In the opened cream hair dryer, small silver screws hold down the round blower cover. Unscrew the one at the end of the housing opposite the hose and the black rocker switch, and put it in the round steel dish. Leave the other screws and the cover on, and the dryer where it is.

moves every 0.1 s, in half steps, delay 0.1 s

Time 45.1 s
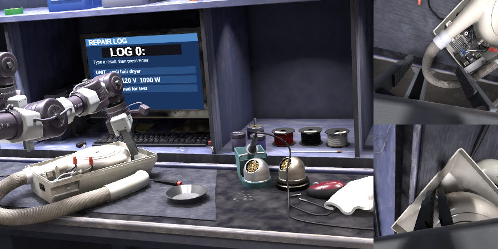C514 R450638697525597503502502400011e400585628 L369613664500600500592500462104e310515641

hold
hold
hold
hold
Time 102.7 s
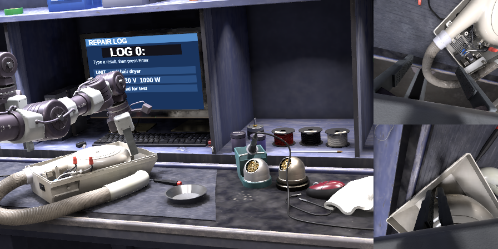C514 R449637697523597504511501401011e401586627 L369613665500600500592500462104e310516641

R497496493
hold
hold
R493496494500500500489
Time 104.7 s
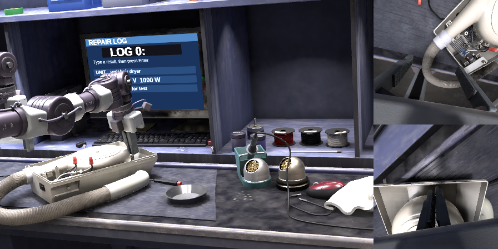C514 R448637699510599513575501434005e406581625 L369613664500600500592500462104e310516641

hold
hold
R495498493
hold
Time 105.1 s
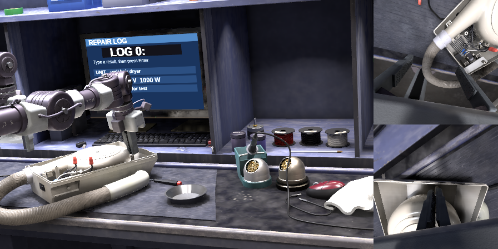C514 R448637699510599512579500438005e406579625 L369613664500600500592500462104e310516641

hold
R495498493500500500510
R495498493500500500505
hold
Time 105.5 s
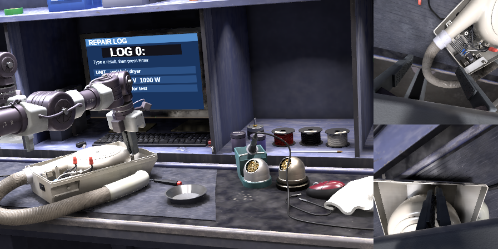C514 R448637699510599512579500438010e406579625 L369613665500600500592500462104e310516641

hold
R492498492500502500500
R494496492502526499500
R498496490503558497500
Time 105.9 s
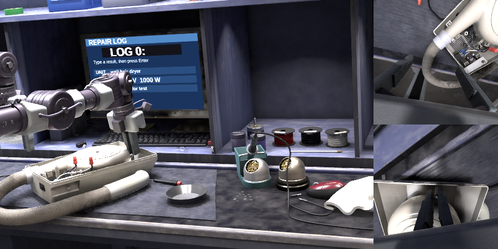C514 R448638699510599512577500437011e406579625 L369613665500600500592500462104e310516641

R499498487504580494500
R499496487504586494500
R499496487505586491500
R499494487506584489500
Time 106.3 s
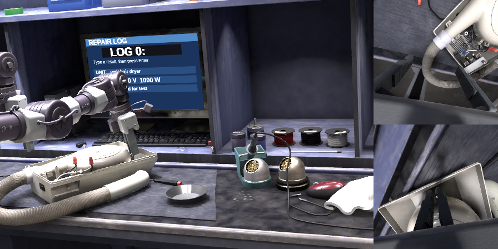C514 R449637698518598507534501406011e403585626 L369613665500600500592500462104e310516641

R495496489506558489500
hold
R496498491501506497500
hold
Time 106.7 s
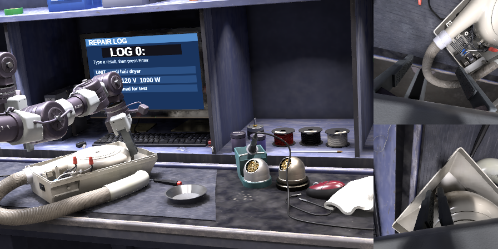C514 R449637697525597503502503400011e400587627 L369613665500600500592500462104e310516640

hold
R495498493500498500489
hold
hold
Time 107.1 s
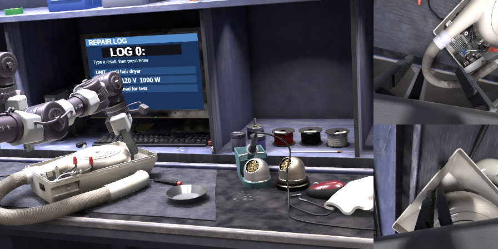C514 R450637697525597503501503400010e400587627 L369613664500600500592500462104e310516640

hold
hold
hold
R494496496498488501500
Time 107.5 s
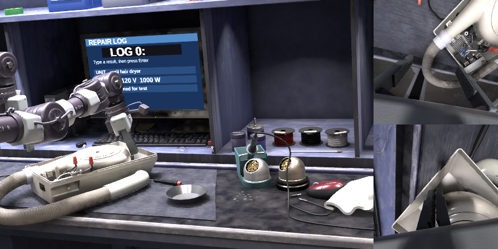C514 R450637697525597503502503400005e400588627 L369613665500600500592500462104e310516640

R493498499496458506500
R492498501494430511500
R492498501494416511500
R491498500494412507500
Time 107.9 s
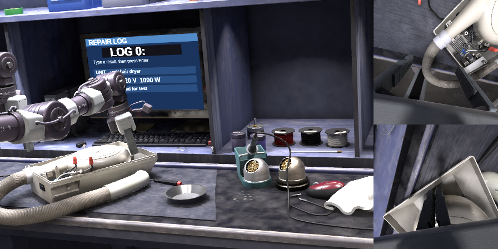C514 R449637698519598507533501406005e402586626 L369613664500600500592500462104e310516640

R491498500497414503500
R490498498497426503500
R491498495498456501500
hold
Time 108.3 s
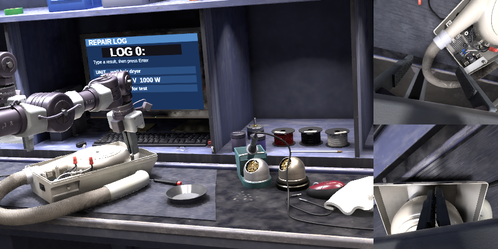C514 R448638699510599513577500436005e406580625 L369613664500600500592500462104e310516641

R495496493
hold
hold
R495496493502500499510
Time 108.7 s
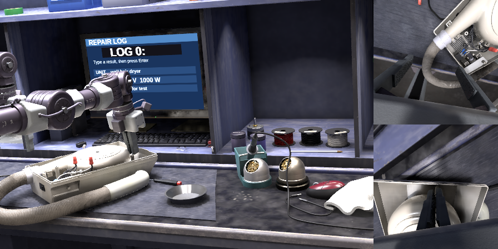C514 R448638699510599512579500438005e406579625 L369613665500600500592500462104e310516640

R495496493500500500505
R494498492500500500500
hold
R492498492500502500500
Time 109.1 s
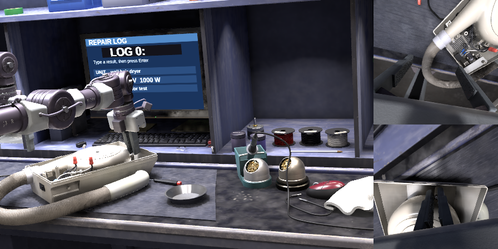C514 R449638699510599513579500438011e406578625 L369613665500600500592500462104e310516640

R494496492502526499500
R497496488501558497500
R499498487502580495500
R497496488504586494500
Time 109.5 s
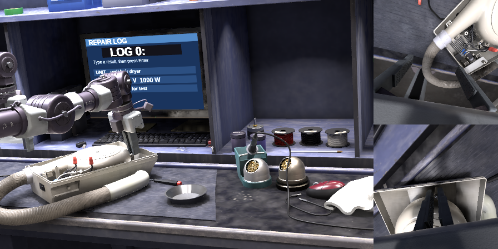C514 R449637698514599510561500420011e405581625 L369613664500600500592500462104e310516641

R496498486507586491500
R496496486508582488500
R497498488504558489500
hold
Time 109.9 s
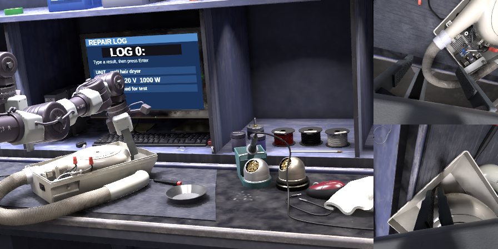C514 R449637697524597504507502400011e401587627 L369613665500600500592500462104e310516641

R497496493501506497500
hold
hold
hold
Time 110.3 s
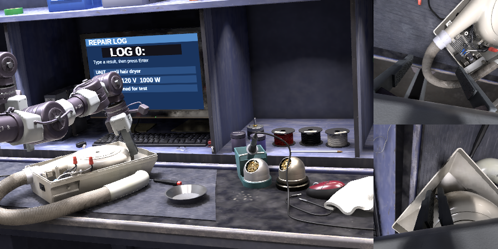C514 R450637697525597503501503400011e400587627 L369613665500600500592500462104e310516640

R495496493500500500489
hold
hold
hold
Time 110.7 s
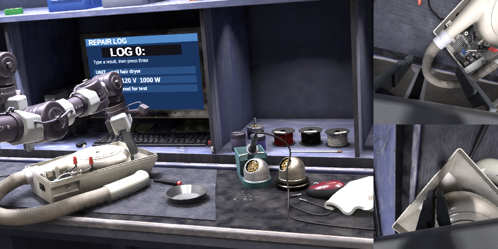C514 R450637697525597503501503400006e400587627 L369613665500600500592500462104e310516640

hold
hold
R494498496498486501500
R493498499496456506500
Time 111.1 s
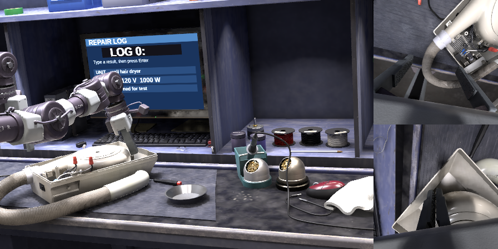C514 R450637697525597503502503400005e400587627 L369613665500600500592500462104e310516640

R491498500494430511500
R492498501494416511500
R491498500494414507500
R489498500497412503500
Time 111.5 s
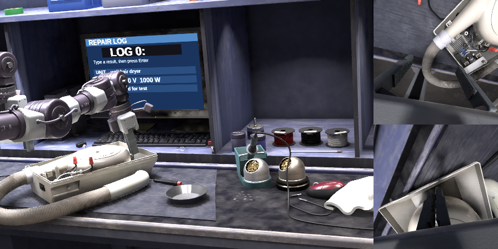C514 R449637698516598509547500412005e403585626 L369613664500600500592500462104e310516640

R490498498498426501500
R491498495498456501500
hold
R495498493
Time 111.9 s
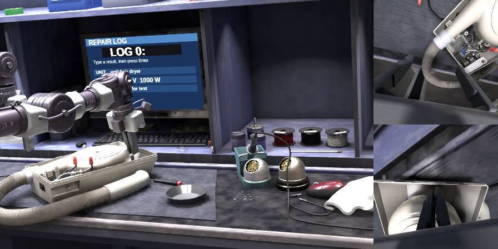C514 R448637699510599513578500438005e406581625 L369613665500600500592500462104e310516641

hold
hold
R495498493500500500510
R495498493500500500505
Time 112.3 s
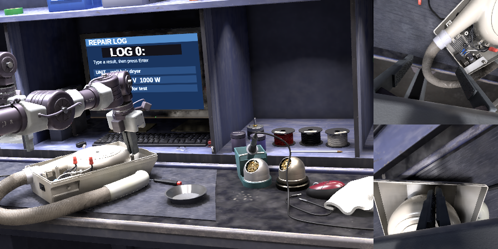C514 R448637699510599512579500438005e406579625 L369613664500600500592500462104e310516640

hold
hold
R492496492502502499500
R493496490502526499500
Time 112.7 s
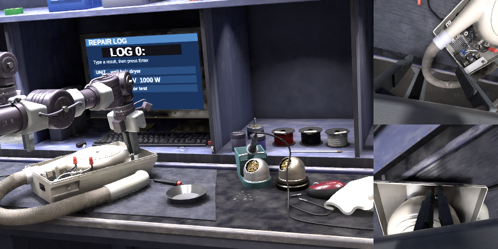C514 R449638699510599512578500438011e406578625 L369613665500600500592500462104e310516640

R497496488501558497500
R497496488503580497500
R497496488506586493500
R498498486507586491500
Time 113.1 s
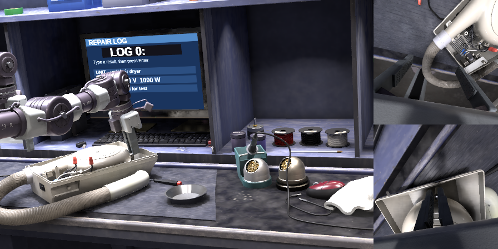C514 R449637698516598509548500412011e404583626 L369613665500600500592500462104e310516641

R499496487506582489500
R498496490504558489500
hold
R494498492501506497500
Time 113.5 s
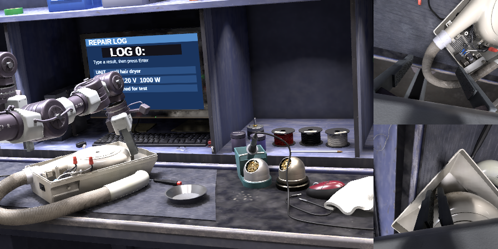C514 R450637697525597503502502400011e400586628 L369613665500600500592500462104e310516640

hold
hold
hold
R495496493500500500489
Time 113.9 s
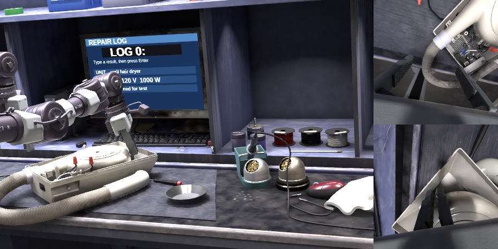C514 R450637697525597503501503400011e400587627 L369613664500600500592500462104e310516640

hold
hold
hold
hold
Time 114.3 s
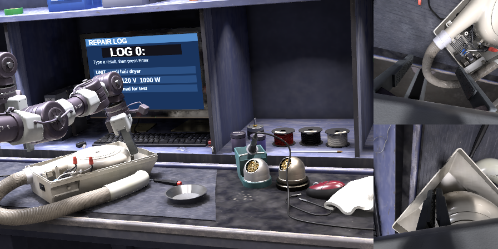C514 R450637697525597503501503400006e400587627 L369613665500600500592500462104e310516640

hold
R494496496498486501500
R493498499496456506500
R492498501494430511500
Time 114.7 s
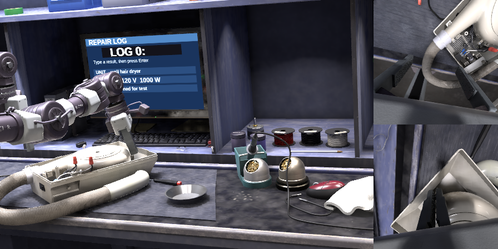C514 R449637697524597503508502400005e400587627 L369613665500600500592500462104e310516640

R492498501494418511500
R491498500496414506500e525464493
R491498500497412503500e522466490
R490498498499424503500e516468497
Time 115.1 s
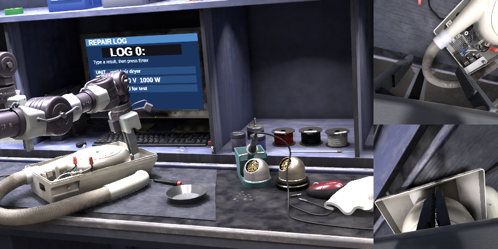C514 R449637698514598510559500419005e404583626 L369613664500600500592500462104e310516641

R492498497498456501500e503476501
hold
hold
hold
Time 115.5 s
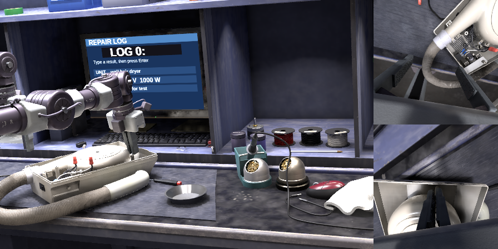C514 R448638699510599512578500438005e406579625 L369613664500600500592500462104e310516641

R495498493
hold
hold
hold
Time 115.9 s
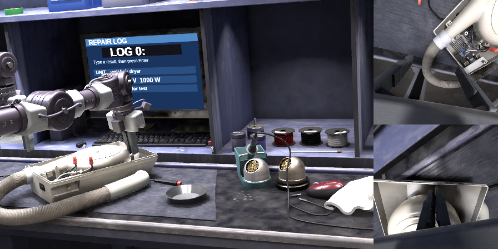C514 R448638699510599512579500438005e406579625 L369613665500600500592500462104e310516641

R495498493500500500510
R495498493500500500505
hold
hold
R492496492502508499500
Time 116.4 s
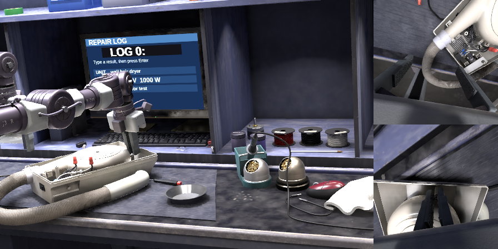C514 R449638699510599512579500438011e406578625 L369613665500600500592500462104e310516641

R495496489501536497500
R499496487503566497500
R498496490505582496500
R497498488506584493500
